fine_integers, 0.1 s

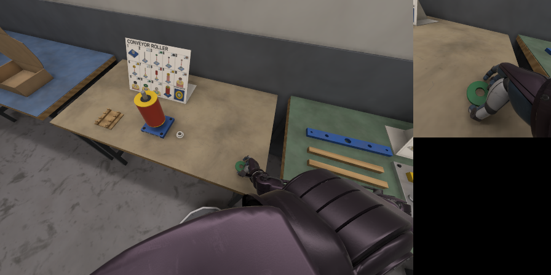R 296 -276 9, 38 33 -87, 66 -75 0, 43, tips 13 1 100, 12 78 100, 6 36 62, -8 34 55, -18 33 50. Base. Camera 114 -28 693, 49 -19 -85, -36 -93 0
29601,-27598,912,-26875,-10095,-7221,4310,1269,124,9988,1237,7760,10047,560,3628,6249,-812,3359,5523,-1819,3302,4954,0,0,0

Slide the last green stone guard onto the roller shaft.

29521,-27643,578,-26895,-10086,-7216,4367,1289,59,9950,1234,7763,10043,557,3628,6258,-816,3358,5532,-1806,3303,4961,-11,-19,0
